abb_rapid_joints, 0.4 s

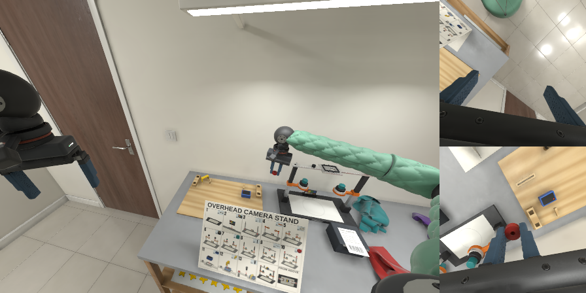R joints 52 76 -52 117 83 -93 84, 634 -477 299, 0 1 -100, 72 70 1, 23. L joints 107 64 -82 136 -68 100 -106, 499 252 538, 0 0 -100, 0 100 0, 110. Torso joints 863. Base. Camera 148 -28 797, 83 -25 -50, -29 -96 0
T_ROB_R: MoveAbsJ [51.8,75.7,-52.4,117.3,82.6,-93.5,84.3], vmax, fine, tool0;
T_ROB_R: g_MoveTo 23.2;
T_ROB_L: MoveAbsJ [107.0,64.4,-82.1,136.2,-68.1,100.4,-105.7], vmax, fine, tool0;
T_ROB_L: g_MoveTo 110.0;
Set_torso [863.0];
Set_base [0.0,0.0,0.0];

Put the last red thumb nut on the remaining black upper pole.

T_ROB_R: MoveAbsJ [52.5,81.2,-49.9,111.3,86.6,-93.7,60.8], vmax, fine, tool0;
T_ROB_R: g_MoveTo 0.0;
T_ROB_L: MoveAbsJ [107.0,64.4,-82.1,136.1,-68.2,100.4,-105.7], vmax, fine, tool0;
